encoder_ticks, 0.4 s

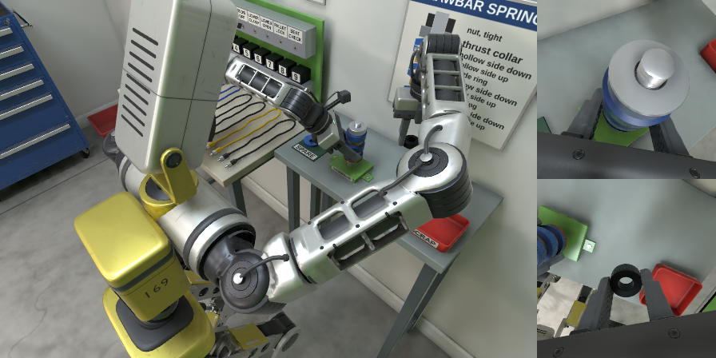R joints 119 26 -108 63 -64 98 -2, 538 -186 158, 0 0 -100, 60 -80 0, 33. L joints 106 22 -104 103 68 -47 -127, 508 -57 69, 52 -47 -71, -67 -74 0, 49. Torso joints 285. Base. Camera -76 -443 676, 42 55 -72, 75 -66 -7
3405,2341,817,2765,1315,3161,2022,33,3259,2299,869,3225,2826,1519,607,49,285,0,0,2048

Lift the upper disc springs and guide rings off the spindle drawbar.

3314,2393,788,2872,1256,3032,2084,23,3259,2299,869,3225,2825,1518,607,39,285,0,0,2048
